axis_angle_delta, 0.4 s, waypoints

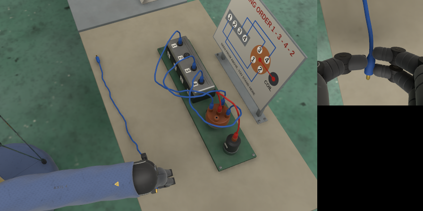R -198 -886 63, 20 -10 -98, 23 -96 14, 7, tips 0 -15 157, 15 13 160, -15 15 159. Base. Camera -581 -921 1251, 52 2 -85, 3 -100 -1

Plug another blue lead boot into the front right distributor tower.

position: 6.1 -5.5 6.0; rotation: -0.22 -0.84 -0.50 27.1; gripper: 0.0; thumb: 0.0 1.4 -0.8; index: 0.0 -1.3 -0.7; middle: 0.0 -1.4 -0.7
base: 0.0 0.0 0.0
